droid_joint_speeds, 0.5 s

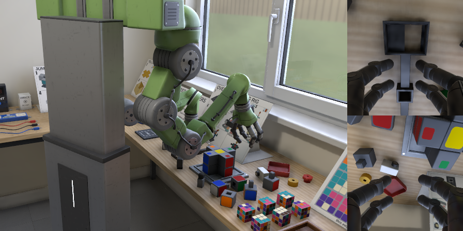R joints 15 -29 59 99 126 140 36, 448 -295 167, 33 -9 -94, 25 97 0, 40, tips 18 -28 147, 18 28 147, -18 28 147, -18 -28 146. L joints -26 1 42 58 135 127 46, 489 3 27, 0 0 -100, 41 91 0, 33, tips 18 23 147, 18 -26 147, -18 -25 146, -18 25 146. Torso joints 670. Base. Camera -777 -801 680, 78 55 -31, 59 -81 3

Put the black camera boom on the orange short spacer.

[0.00, 0.00, 0.00, 0.00, 0.00, 0.00, 0.00, 0.68, 0.000, 0.000, 0.000, 0.000, 0.000, 0.000, 0.000, 0.000, 0.000, 0.000, 0.000, 0.000, 0.00, 0.03, -0.06, -0.01, 0.04, -0.07, 0.04, 0.90, 0.000, -0.019, 0.000, 0.000, 0.015, 0.000, 0.000, 0.014, 0.000, 0.000, -0.014, 0.000, 0.000, 0.000, 0.000, 0.000]
